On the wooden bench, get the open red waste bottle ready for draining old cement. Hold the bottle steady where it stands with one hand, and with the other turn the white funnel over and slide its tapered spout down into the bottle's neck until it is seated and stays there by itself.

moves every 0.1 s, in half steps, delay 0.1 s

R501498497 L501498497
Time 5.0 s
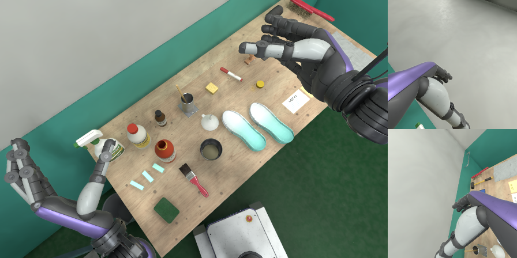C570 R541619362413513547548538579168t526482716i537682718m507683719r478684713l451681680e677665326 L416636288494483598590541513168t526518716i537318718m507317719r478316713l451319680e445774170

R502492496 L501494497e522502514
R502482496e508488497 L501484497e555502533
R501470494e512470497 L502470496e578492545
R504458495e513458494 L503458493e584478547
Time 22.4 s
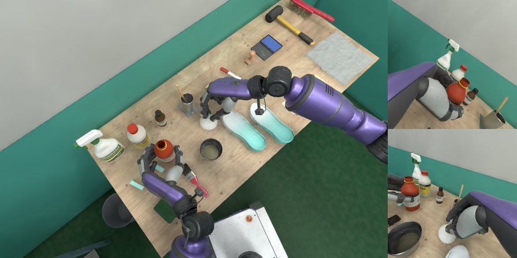C570 R514732354469591471418490556005t526567718i542601719m511597720r483570616l463569605e673691303 L462727310501539592600500498076t527471718i536369719m507369719r479368713l452372691e474745131

Ri500495500 Lt499500500i500505500m499500500r500505500l500505500
Ri500495500 Lt500497500i501500500m499500500r500505500l500497500
Rt500506499i500500499m500497500r500500499l500500499 Lt500493499i500501499m500501499
R504494502498504501500t501510498i499500499m500495499r500500495l500500496 Lt501489499i500502499m500503499r500501500
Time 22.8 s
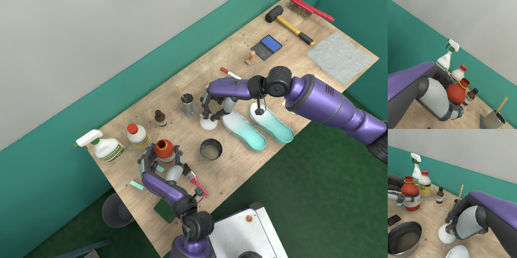C570 R514732354469591471418490556004t526566718i542595720m511597719r483570616l463569604e673691303 L463727311501539592600500499075t526471718i537371720m507370720r479373713l452374691e474745131

R506490508495506503500t501507499i499502500m500496500 Li500504499
R509484518490512507500i499499500r500500495l501501496e491498501 Lt500490499i500505500m500503500r500502499l500501500
R511480524486516512500t500504499m499496498r500501496l501501496
R514474532483522514500i500497499r500501496l501501496
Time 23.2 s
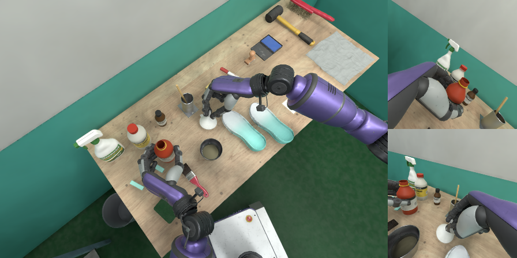C570 R514730356464588469422490562002t527569718i541598720m511596720r483570610l463569600e674691303 L463727311501539592600500498072t527469718i537371719m507370719r478373713l452372691e474745131

R517476537481524515500r500501496l500501496 Lm500503499r500501500
R521480539481526518500t500505499r499501496l500501497
R522490536483526518500r499502497l500501497
R522500536484526520500r499502497
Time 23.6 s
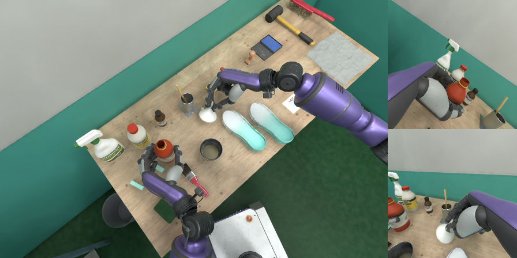C570 R517725365448578465436492576001t527569718i542597719m511595719r483571605l462571595e679694300 L463727311501539592600500498072t527469718i537371719m507371719r478373713l452373691e474745131

R523506535484528520500
R528516534486528519500
R531522532488524518500
R532528527491520516500
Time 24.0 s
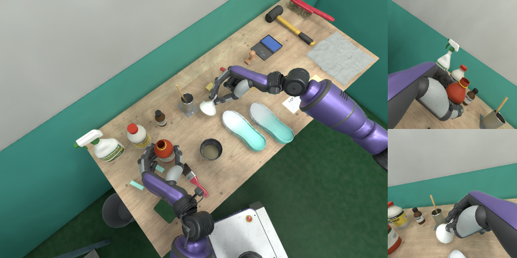C570 R521726373431566469453493588001t527570718i542597720m511595719r482573603l462571594e685702293 L463727311501539592600500498072t527469718i537371719m507371719r478373713l452373691e474745131

R532528522493516512500
R531528518497510507500
R530524516
R530522513503500498500
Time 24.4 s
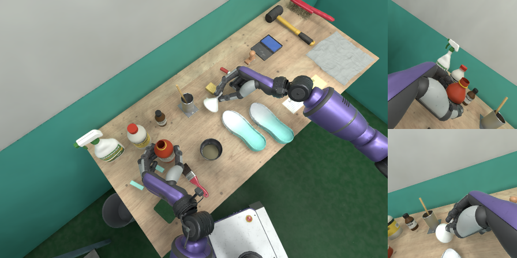C570 R527731379424559473462493592000t527570718i542598720m511595719r482573603l462571594e689708287 L463727311501539592600500498072t527469718i537371719m507371719r478373713l452373691e474745131

R529524512506500494500t498503499i499497499
R524526511508498490500e491488516
R519528507508498487500e486484519
R513528506512498485500
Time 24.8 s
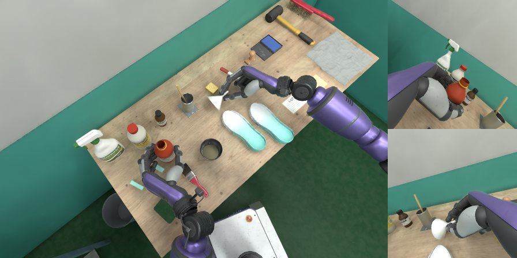C570 R534736382426563475461491592000t526570718i542598719m511594719r482573603l462571594e693707287 L463727310501539592600500498072t527469718i537371719m507371719r478373713l452373691e474745131

R511526505512498482500
R508526502514500481500 Lt499491499
R504520499512500482500
R502514496510500486500
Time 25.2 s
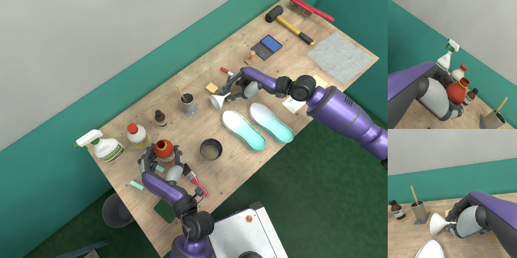C570 R536742384434572480459488590003t525569718i542600720m511595719r482573603l462571594e693705288 L463727311501539592600500499072t527469718i537371719m507371719r478373713l452373691e474745131

R501504497506500491500
R499500498504500495500t502505498
hold
Rt502504499
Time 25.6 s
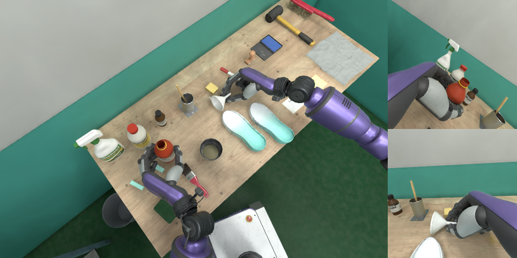C570 R536744384438577483459486590002t525569718i542599720m511594719r482573603l462571594e693704289 L463727311501539592600500499072t527469718i537371719m507371719r478373713l452373691e474745131

R502498496i499496499m500499500r500500501l501500501
Rr500500502
Rl501499502
R499498496i499496498
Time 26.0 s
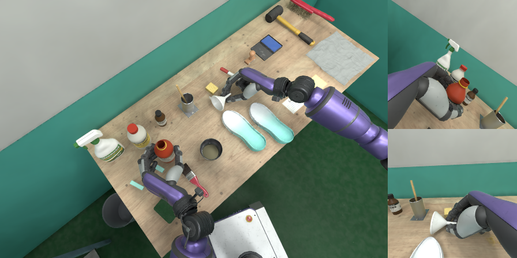C570 R536744384438577483459486590002t525568718i542599720m511594719r483572605l462571595e693704289 L463727311501539592600500499072t527469718i537371719m507370719r478373713l452373691e474745131

hold
hold
hold
R501502497t501502500i500498500
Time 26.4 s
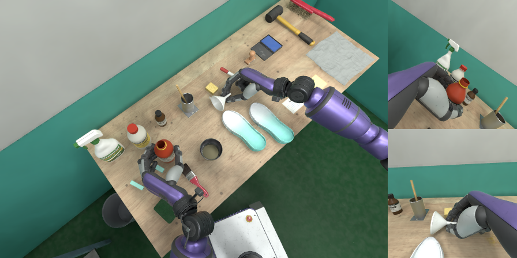C570 R536744384438577483459486590002t525568718i542599719m511594719r483572605l462570596e693704289 L463727311501539592600500499072t527469718i537371719m507371719r478373713l452373691e474745131

R502504496t500499500i500500501m500500501l500501500
R503504498t500498500i500501500m500502500l500501500
R504502499t500497500i500503500m500503500l500499500
R504500499t500496500i500504499m500505500l500499500
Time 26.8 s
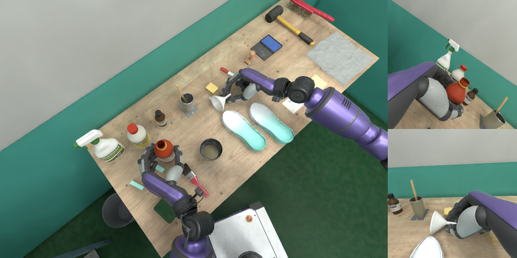C570 R537745384438577483458486590004t525567718i542600720m511595719r483572605l462571595e693705289 L463727311501539592600500498072t527469718i537371719m507370719r478373713l452373691e474745131

R502494499501498497500t501492500i500508500m500510501r500499503l501499502
R501480497506494494500t501485500i500515500m500517500r500498505l501500503
R498466497509490492500t501479500i500520500m500525500r500499508l501501504
R497456495512484485500t501481500i500517500m500520500r500498505l501500503
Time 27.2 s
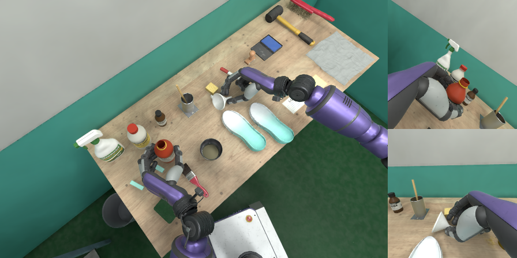C570 R537743384440579483456485588029t526555718i542612720m511609719r483571609l462570598e693703290 L463727311501539592600500499072t527469718i537371719m507370719r478373713l452373691e474745131

R494452494514480481500t500488499i500508499r500500504l500500503
R492452491517478479500i500502500m500503500r500500503l500499503
R489458488517478479500
R490460485517476479500l501499502
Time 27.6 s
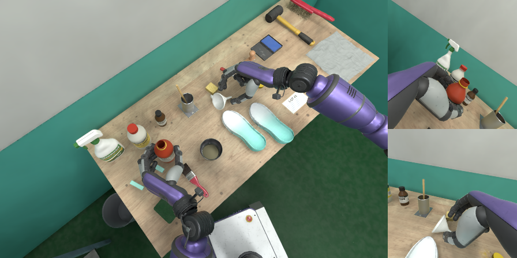C570 R536734383454588485441483579058t526540717i542624719m511625719r483570615l462570602e691695297 L463727311501539592600500499072t527469718i537371719m507370719r478373713l452373691e474745131

R490464485517476479500
R490466485517476479500l501499501
R489468483518478481500l501499501
R489470483518478481500
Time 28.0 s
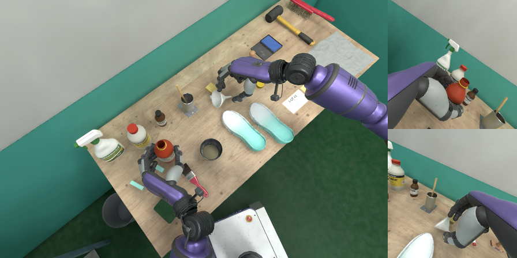C570 R535728381471595491426484565058t526540717i542624719m511624719r483570616l462569604e687686304 L463727311501539592600500499072t527469718i537371719m507370719r478373713l452373691e474745131

R490478481517476479500
R486486478516476480500
R486492476516478480500
R485496474517478479500
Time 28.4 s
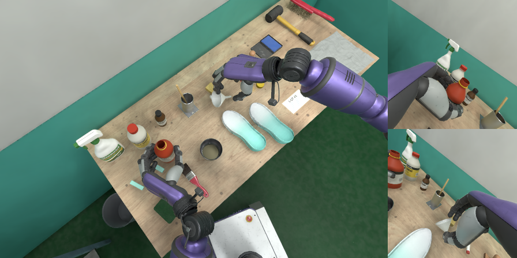C570 R533725378487599501414489549058t526540717i542624719m511624719r483570616l463568604e682678309 L463727311501539592600500499072t527469718i537371719m507370719r478373713l452373691e474745131

R487498473518478481500e453472519
R487502473517476479500
R488500474517476479500
R487500473516478480500
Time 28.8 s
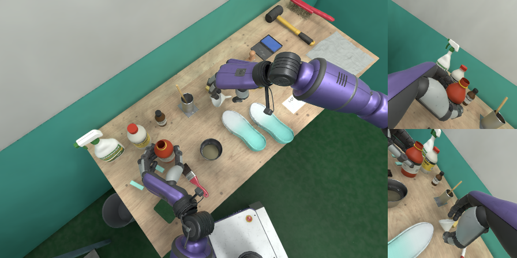C570 R531725374502599514405498532058t526540717i542624719m511624719r483570616l463568604e676672313 L463727311501539592600500499072t527469718i537371719m507370719r478373713l452373691e474745131

R487502473516478480500
R488504474516476480500
R488504474517476479500
R491504475518478481500
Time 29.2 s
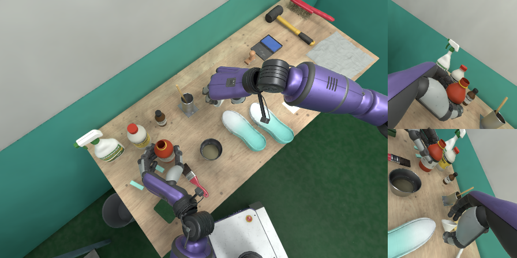C570 R529726370514595528402510516058t526540717i542624719m511624719r483570616l463568604e669668315 L463727311501539592600500499072t527469718i537371719m507370719r478373713l452373691e474745131

R490502473517478482500
R490504478515480483500
R492502481512484485500
R494502484507488488500
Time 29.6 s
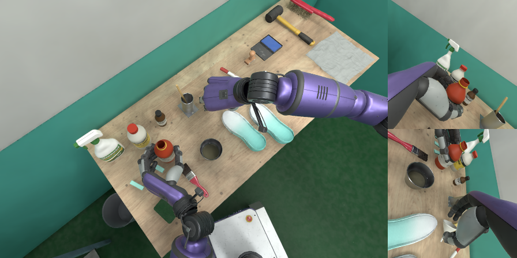C570 R528727366522588543403522503058t526540717i542624719m511624719r483570616l463568604e663664316 L463727311501539592600500499072t527469718i537371719m507370719r478373713l452373691e474745131

R497500488504492492500
hold
hold
hold
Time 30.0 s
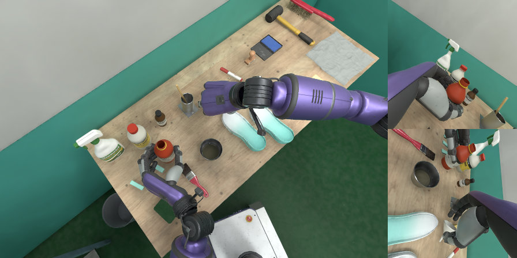C570 R527727365524585547404527499058t526540717i542624719m511624719r483570616l463568604e660663317 L462727311501539592600500499072t527469718i537371719m507370719r478373713l452373691e474745131

hold
hold
hold
hold
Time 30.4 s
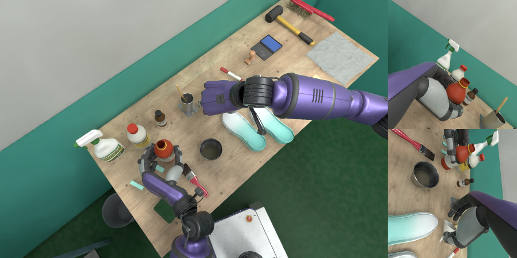C570 R527727365524585547404527499058t526540717i542624719m511624719r483570616l463568604e660663317 L463727311501539592600500499072t526469718i537371719m507370719r478373713l452373691e474745131

R497500502500502500500t500504500i500495500m500495500
R493502507500506500500
R488506515500512500500i500495500m500495500
R487510520500518500500t500503500i500495500m500495500
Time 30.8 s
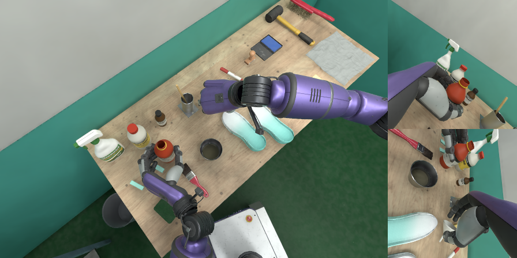C570 R526728366525585546404527502051t526543717i542620719m511620719r483570616l463568604e659663317 L463727311501539592600500499072t526469718i537371719m507370719r478373713l452373691e474745131

R491516525501520502500t500503500i500495500m500495500
R497520531503520501500t500503500i500495500m500495500
R504526528503518501500t500503500i500495500m500495500
R511526524503514501500t500503500i500495500m500495500
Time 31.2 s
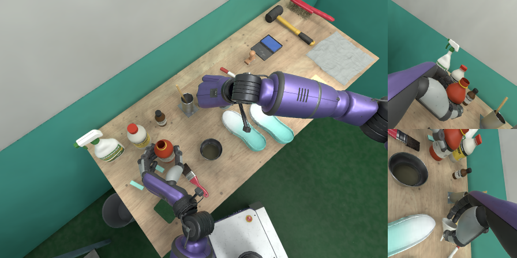C570 R525732373533585541406528517042t526546717i542614720m511614719r483570616l463568604e652664316 L463727311501539592600500499072t526469718i537371719m507370719r478373713l452373691e474745131

R512522518504508502500t500504500i500494500m500495500
R512516514t500504500i500494500m500495500
R510512508t500504500i500494500m500495500e493504497
R505506504t500504500i500494500m500495500
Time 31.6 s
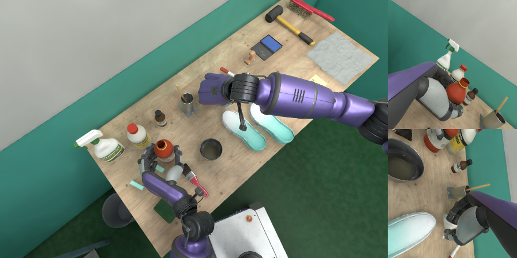C570 R527737377534585539407527523031t526550717i542607720m511608719r483570616l463568604e651666315 L463727311501539592600500499072t526469718i537371719m507370719r478373713l452373691e474745131

R501500502t500504500i500494500m500495500
Rt500504500i500494500m500495500
Rt500504500i500494500m500495500
Rt500504500i500494500m500495500
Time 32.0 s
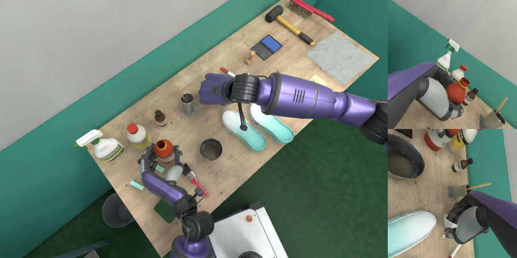C570 R527738378534585540406527522019t527555717i542599720m511602719r483570616l463568604e652666315 L463727311501539592600500498072t526469718i537371719m507370719r478373713l452373691e474745131

Rt499504500i500494500m500495500
Rt499504501i500495500m500495500
Rt500505500m500495499
Rt500505500m500495500
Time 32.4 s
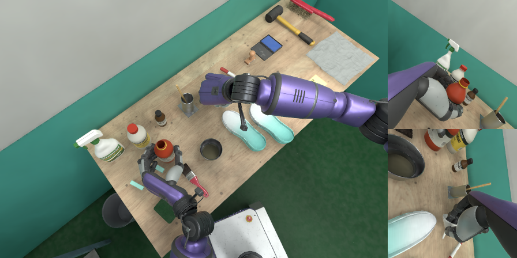C570 R527738378534585540406527522008t526560718i542592720m511595719r483570616l463568604e652666315 L463727311501539592600500498072t527469718i537371719m507370719r478373713l452373691e474745131

hold
Rt500504499i499496499m500500499r500500499l500500499
Rt501508498i499495498m500499498r500501495l500501496
Rt501510497i498494498m500498498r500500495l501501495
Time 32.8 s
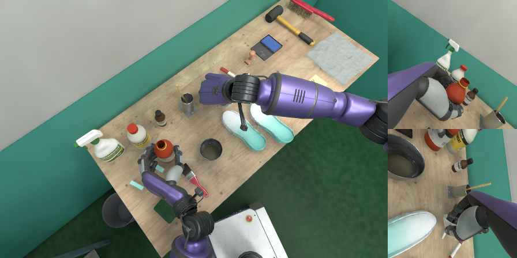C570 R527738378534585540406527522004t526562718i542591720m511593719r483570615l463568604e652666315 L463727311501539592600500498072t527469718i537371719m507370719r478373713l452373691e474745131

R501496497m500496498r500500495l502501496
R501488494498500504500t501510497i499495498m500495498r500500495l501501496
R500474493497500507500t501509498r500501495l501501496
R499456491493498512500i499494498r500501495l501501496
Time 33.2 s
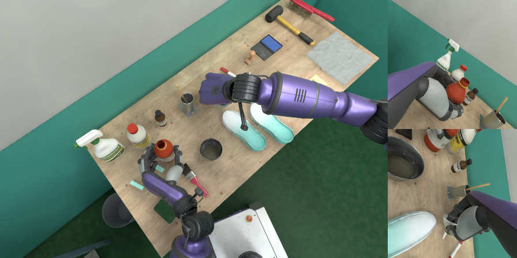C570 R527736377532586539406525522002t526563717i542590720m511594719r483571608l463570597e653666315 L462727311501539592600500498072t527469718i537371719m507370719r478373713l452373691e474745131

R494440487491496516500r500501495l500501496
R491424482487494520500
R485414474485494524500r499501495l500501496
R482410469483494528500
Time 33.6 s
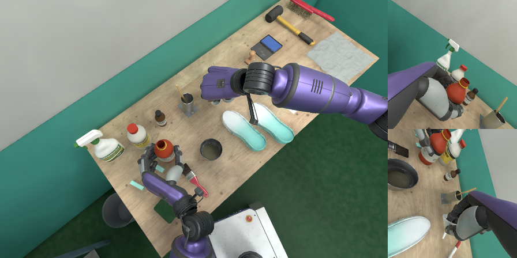C570 R525723374519592535402514517002t526563718i542590720m511593719r483571603l463571593e659665316 L462727311502539592600500498072t527469718i537371719m507370719r478373713l452373691e474745131

R476412463481494529500i499495498r499502496l500501497e511498502
R475414462481494529500e506500501
R471416459481494529500r500502498l500501499e503506498
R467420454481494529500r499503498l500501499
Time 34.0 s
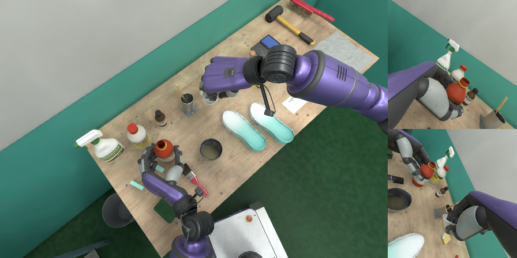C570 R518705366497597523401494511002t526563718i542590719m511593719r483573599l462572590e666664316 L463727311501539592600500498072t527469718i537371719m507370719r478373713l452373691e474745131

R463426448483494528500
R456436441483494528500
R451444437483494528500
R447448432484494527500
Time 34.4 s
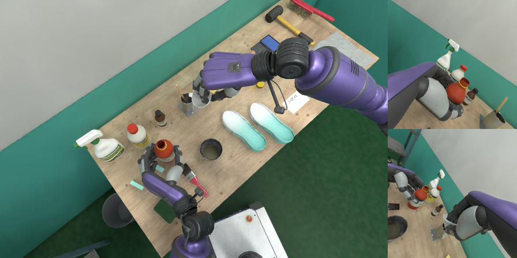C570 R508690354475596511404474509002t526563718i542590719m511593719r482575598l461573589e669668315 L463727311501539592600500498072t527469718i537371719m507370719r478373713l452373691e474745131

R446452430484494527500
R446458430486494526500
R449466431486494526500
R449476433487494523500
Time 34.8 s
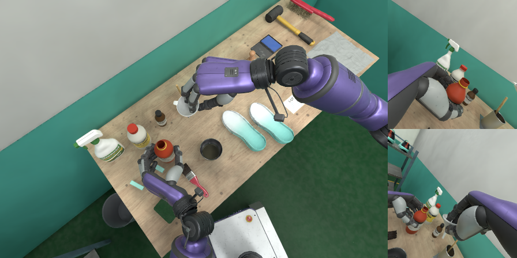C570 R496680339457590500410457508002t526563718i542590719m511593719r482575598l461573589e665675312 L463727311501539592600500498072t526469718i537371719m507370719r478373713l452373691e474745131

R450488435489494519500
R450496435491496518500
R452502436491496516500e465540475
R454506437493496514500e465538475
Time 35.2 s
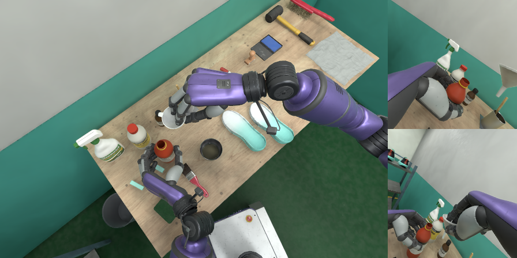C570 R484678326446584491416446509002t526563718i542590719m511593719r482575598l461573589e660684307 L462727311501539592600500499072t527469718i537371719m507370719r478373713l452373691e474745131

R453504440493498514500e462538472
R458504444493498514500e465538473
R465500451494498513500
R477502465497498509500
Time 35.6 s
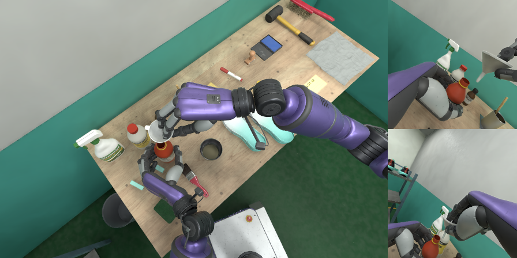C570 R474679314438577486421439510002t526563718i542590719m511593719r482575598l461573589e654691302 L462727311501539592600500499072t527469718i537371719m507370719r478373713l452373691e474745131

R485500477497498507500
R494500487
hold
hold
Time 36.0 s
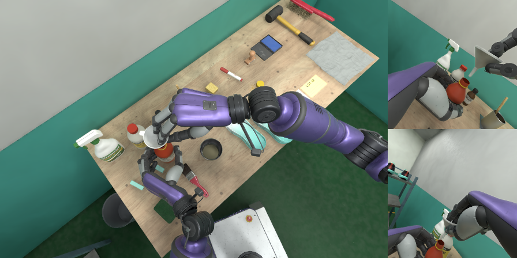C570 R471679310436575484423437510002t526563718i542590719m511593719r482575598l461573589e652695300 L462727311501539592600500498072t526469718i537371719m507370719r478373713l452373691e474745131

hold
hold
hold
hold
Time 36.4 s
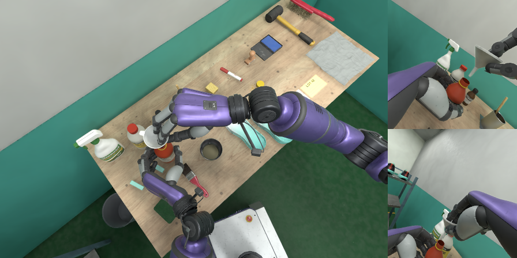C570 R471679310436575484423436510002t526563718i542590719m511593719r482575598l461573589e652695300 L463727311501539592600500498072t526469718i537371719m507370719r478373713l452373691e474745131

R501502497
R499508498497500499500
R497516499496500498500t502510497i499496499m499495498
R497524502496500498500
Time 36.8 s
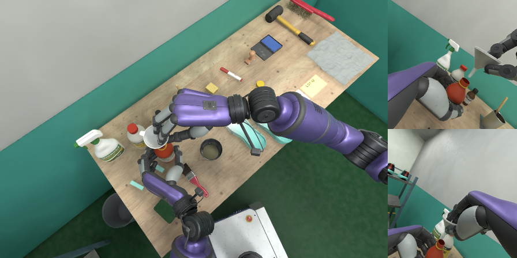C570 R471680310436575483423437511002t526563718i542590719m511593719r482575598l461573589e652695299 L463727311501539592600500499072t526469718i537371719m507370719r478373713l452373691e474745131

R498532501
R499536498499500498500
R501538497
R501538497
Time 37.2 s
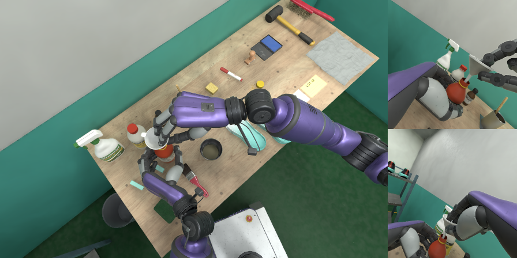C570 R470687311437575481422438512002t527563718i542591720m511593719r482575598l461573589e652697298 L463727311501539592600500498072t526469718i537371719m507370719r478373713l452373691e474745131

R501536497500502500500
R501526497
R501518497
R502514496
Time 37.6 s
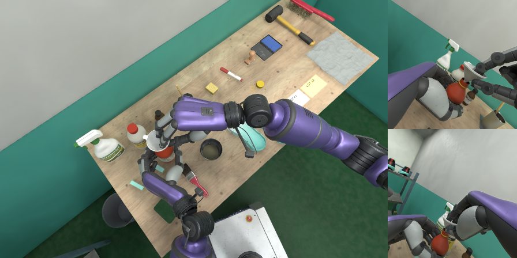C570 R470695311437575482423438512002t527563718i542591720m511593719r482575598l461573589e653701295 L463727311501539592600500499072t526469718i537371719m507370719r478373713l452373691e474745131

R502508496
R501504497
hold
hold
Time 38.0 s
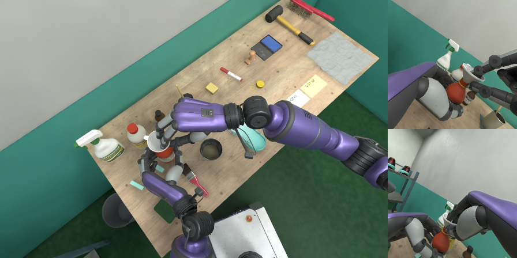C570 R470697311437575482423438513002t527563718i542591720m511593719r482575598l461573589e653702295 L462727311501539592600500499072t527469718i537371720m507370719r478373713l452373691e474745131

Rt501507498i499496498m500497498
Rt500502499i500499499m500499499
Rt500499500i500501500m500501500l500500501
Rt500498500i500503500m500502500l500500501
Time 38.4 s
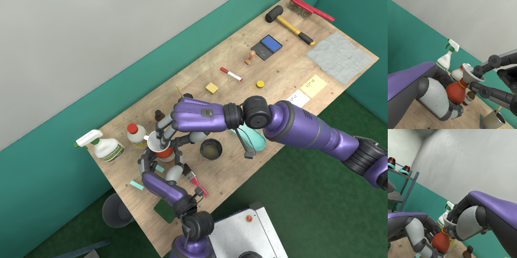C570 R470697311437575482422438512003t527562718i542591720m511593719r482575598l461573589e653702295 L462727311501539592600500499072t526469718i537371720m507370719r478373713l452373691e474745131

Rt500497500i500504500m500504500l501500500
Rt500496500i500505500m500505500l501500500
Rt500489500i499516500m500514501r501496505l502497506
Rt500492500i500517501m500513501r501494507l501499506
